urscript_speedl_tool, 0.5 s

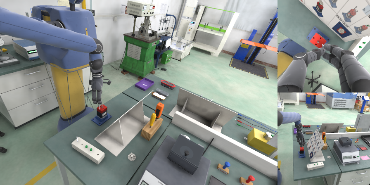R -176 642 772, 7 99 -9, 2 -9 -100, 0, tips 0 -7 176, 15 8 178, -15 7 176. Base. Camera 826, 9 57 82, 99 -15 0

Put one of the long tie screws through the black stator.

speedl(in_tool([-0.002, -0.001, 0.013, 0.00, 0.00, 0.00]), a=5)
rq_move(254)
set_thumb([0.000, 0.000, 0.000])
set_index([0.000, 0.000, 0.000])
set_middle([0.000, 0.000, 0.000])
set_base([0.000, 0.000, 0.000])
